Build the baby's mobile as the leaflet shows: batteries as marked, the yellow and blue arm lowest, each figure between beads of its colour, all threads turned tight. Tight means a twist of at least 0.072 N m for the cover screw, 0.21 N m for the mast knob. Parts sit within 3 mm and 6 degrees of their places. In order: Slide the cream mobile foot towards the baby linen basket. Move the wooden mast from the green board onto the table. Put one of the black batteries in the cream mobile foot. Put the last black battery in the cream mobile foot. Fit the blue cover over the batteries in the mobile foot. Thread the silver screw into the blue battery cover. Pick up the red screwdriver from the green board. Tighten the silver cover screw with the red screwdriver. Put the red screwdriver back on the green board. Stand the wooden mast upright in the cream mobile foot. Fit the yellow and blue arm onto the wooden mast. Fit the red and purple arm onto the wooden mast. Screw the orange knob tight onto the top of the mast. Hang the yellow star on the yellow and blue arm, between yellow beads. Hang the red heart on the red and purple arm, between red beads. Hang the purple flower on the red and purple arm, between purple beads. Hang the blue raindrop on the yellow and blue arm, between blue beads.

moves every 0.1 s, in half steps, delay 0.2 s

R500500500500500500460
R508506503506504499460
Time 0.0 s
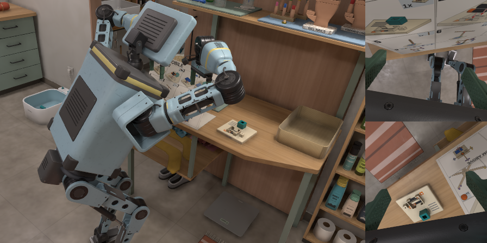C531 R534657581500600499447501585110e557617509 L479673650500600500552500415110e408608678

R519516507514512500460
R535528512529524499465
R552540519543536499500
R562548522554544501500
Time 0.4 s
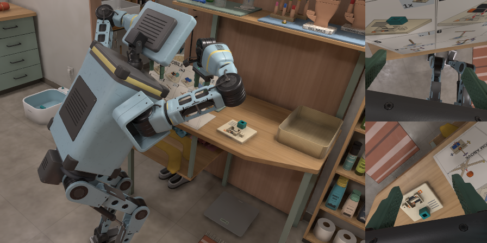C531 R538661583501599510456491589059e558620504 L479673650500600500552500415110e408608678

R564548522556550502500
R564544522554554504500e506552423
R563542521554556508500
R562540522552560511500
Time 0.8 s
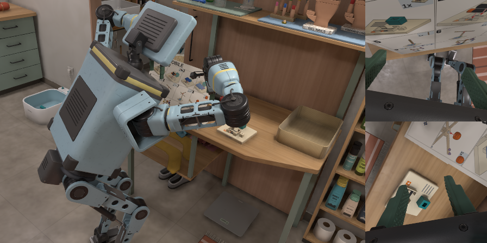C531 R550670587509590542485459590053e561630491 L479673650500600500552500415110e408608678

R560538521549560516500
R558538520544562520500
R558538520539562524500
R557534519536564530500
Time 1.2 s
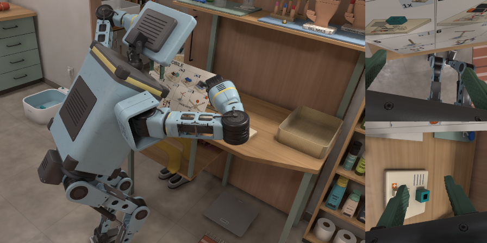C531 R565679592527570566532428562053e562644480 L479673650500600500552500415110e408608678

R553532517534564533500e508538521
R551530513530564535500
R547532511526566538500
R545530507522566540500
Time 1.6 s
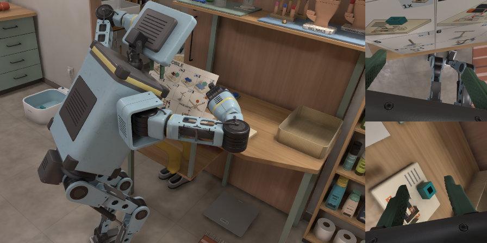C531 R576686596544562565569430520053e564653484 L479673650500600500552500415110e408607678

R542526505521564542500
R539526501519562545500e505516534
R536526499519560549500e504512528
R534522498517554551500e502514527
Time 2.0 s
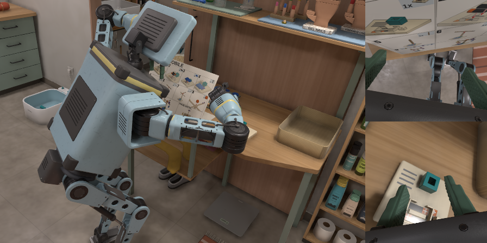C531 R584692597551567554585452478053e565659490 L479673650500600500552500415110e408608678

R532522499516548550500e501516522
R524518499514538542500e500510514
R515512498511526531500
R508506498505514518500
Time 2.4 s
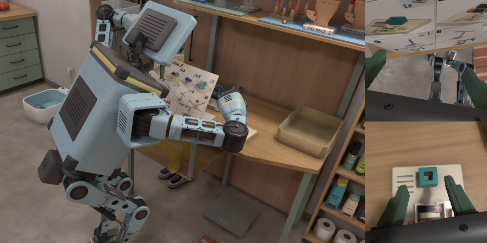C531 R592697597542580543579492439053e565662496 L479673650500600500552500415110e408608678

R504502500503506507500
hold
R500500500
hold
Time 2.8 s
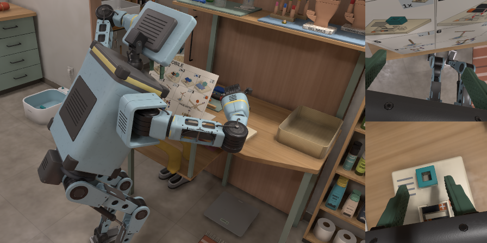C531 R593698597538582543575500433053e565663497 L479673650500600500552500415110e408608678

R503504502
R508512510
R514524518498498499500
R519534526
R518540523
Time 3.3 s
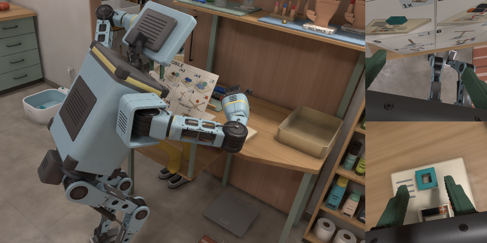C531 R595700598538582543575500434053e565663498 L479673650500600500552500415110e408608678

R514540518
R509538508
R502534504
R500526500
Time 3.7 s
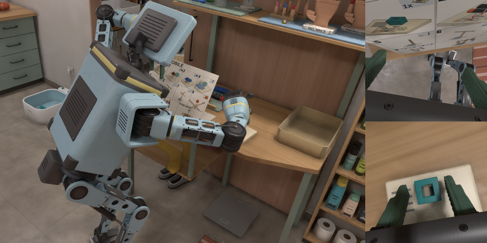C531 R598709603538582543575500434053e565668503 L479673650500600500552500415110e408608678

R500518500
R500510500
hold
R500500500
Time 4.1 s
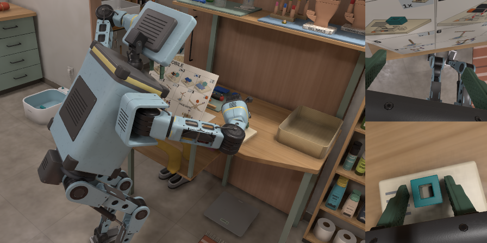C531 R598713603538582543575500434053e565670503 L479673650500600500552500415110e408608678

hold
R500500500500500500460
R500500500500500500460
R500500500500500500460
R500500500500500500463
hold
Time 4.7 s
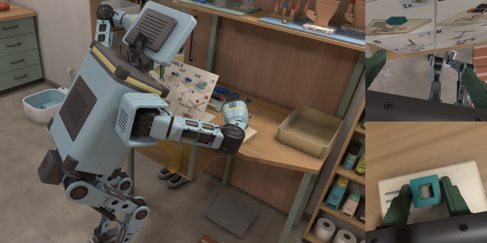C531 R598713603538582543575500434037e565670503 L479673650500600500552500415110e408608678

R501500498500502500500
R508500495500506500500
R517500492500512500500
R526498485500520500500
R535498482498526499500
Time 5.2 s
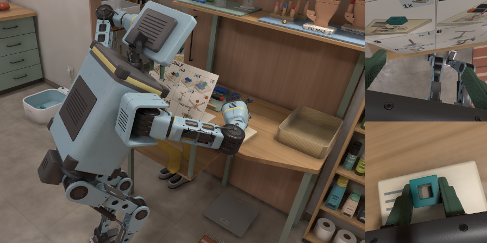C531 R599713603538582543574500433036e565670503 L479673650500600500552500415110e408608678

R542498479498530499500
R539498480498530499500e501490510
R532496482498526499500
R526496485500520500500
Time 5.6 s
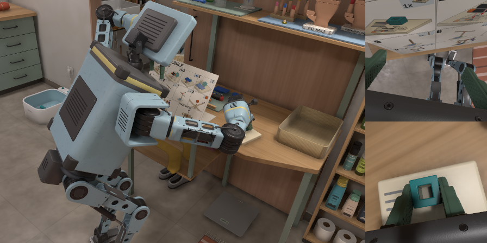C531 R607714599546582534558500419036e565670505 L479673650500600500552500415110e408608678

R517496492500514500500
R508496495
R501496498498502499516
hold
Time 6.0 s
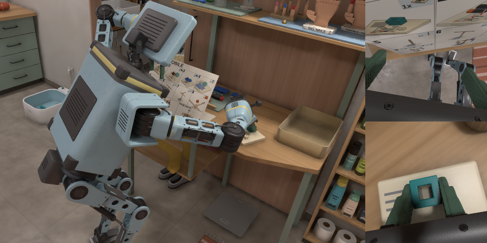C531 R611714596550582528549500413036e565669506 L479673650499600500552500415110e408608678

hold
R500502500
hold
hold
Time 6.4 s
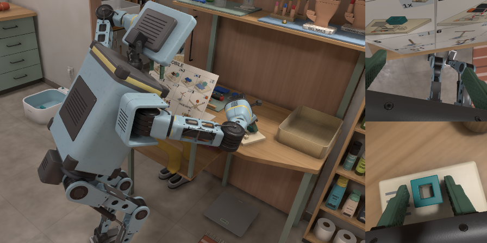C531 R611713596550582528549500413052e565669506 L479673650500600500552500415110e408608678

R498500499
R495492497
R492480495
R485462493
R481448493499498502500
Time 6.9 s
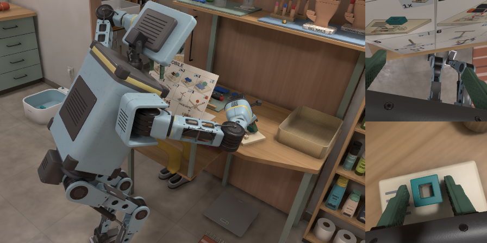C531 R610712596550582528549499413052e565668505 L479673650500600500552500415110e408608678

R478446498497488505500
R479454503491476506500
R481462512486462510500
R480470521482450514500
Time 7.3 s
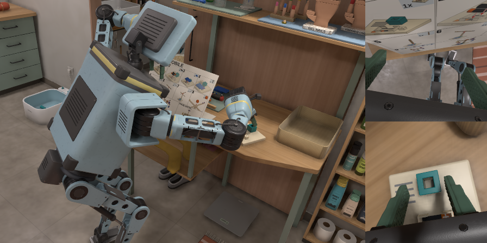C531 R607703595548583529552499415052e565664504 L479673650500600500552500415110e408608678

R482476524479444518500
R482476524479442518500
R483478520482446514500
R484480518483452513500
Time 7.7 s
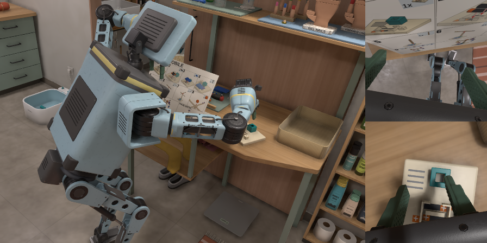C531 R602695599526592531581497442052e565658511 L479673650500600500552500415110e408608678

R489486514486462510500
R494488510491474506500
R496496502496488502500
R500498500
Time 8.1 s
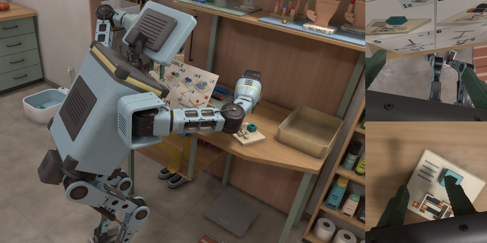C531 R599691603508596526596499471052e564654520 L479673650500600500552500415110e408608678

hold
hold
hold
R500502500 L500496500
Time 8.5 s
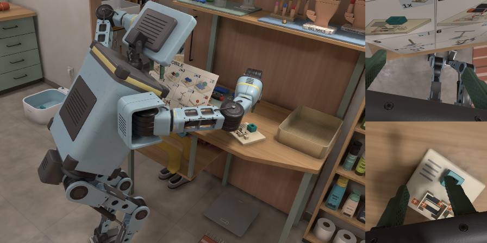C531 R599691603507597525597500474052e564654520 L479673650500600500552500415110e408608678

Re500492500 L500492500e499490497
Re498490499 L500486500e498482496
Re497488501 L500480500e498478496
R500504500499500502500e497490501 L500478500e498474496
R500504500e496486500 L500474500e499468494
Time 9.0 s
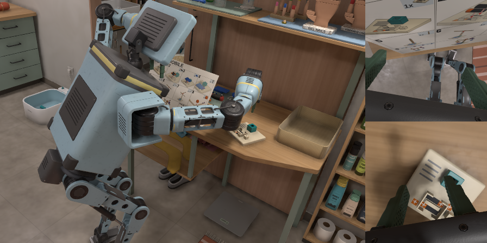C531 R599691603507597525597500474052e564653520 L479671650500600500552500415110e408606677

R500504500e496484500 L500468500e499464494
Re494482498 L500464500e499460494
Re493480500 L500462500501500498500e497458493
Re493478500 L500460500e497456493
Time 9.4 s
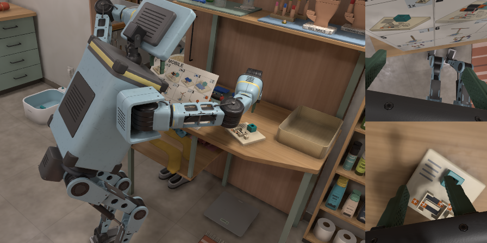C531 R599691603506597525597500474052e562648520 L479664650500600500552500415110e408597676

R498504499e490478501 L500456500e497454493
Re489476503 L500456500e498450492
Re488474504 L500456500e498448492
Re484474507 L500456500e498448492
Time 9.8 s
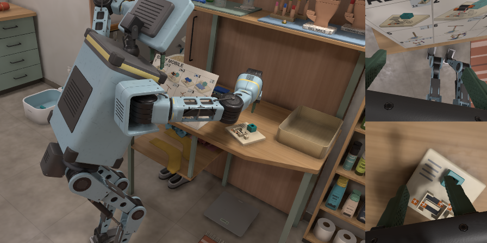C531 R599691603506597525597500474052e561645520 L479656650500600501552500415110e407590675

Re483472508 L498456499e499448490
Re481472512 L500458500e497448489
Re478474512 L500462500e499450490
R501500498e473472516 L500466500e499450490
